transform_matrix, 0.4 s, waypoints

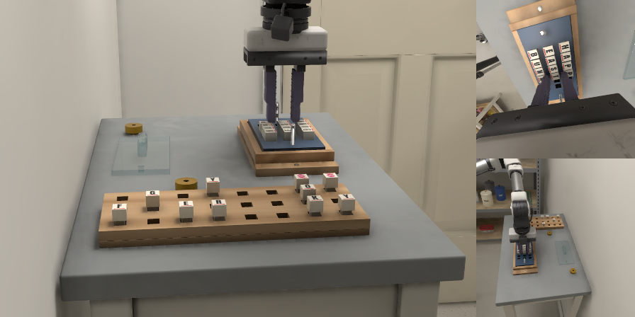R 517 -326 915, 0 -1 -100, 93 -36 1, 24. Base. Camera 1052 552 1168, -44 -84 -30, -88 47 0
matrix: 0.360 0.933 0.004 0.517 0.933 -0.360 -0.008 -0.326 -0.006 0.006 -1.000 0.915; gripper: 0.024
base: 0.000 0.000 0.000

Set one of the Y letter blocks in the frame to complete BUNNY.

matrix: 0.483 0.875 0.001 0.538 0.875 -0.483 -0.008 -0.307 -0.006 0.005 -1.000 0.943
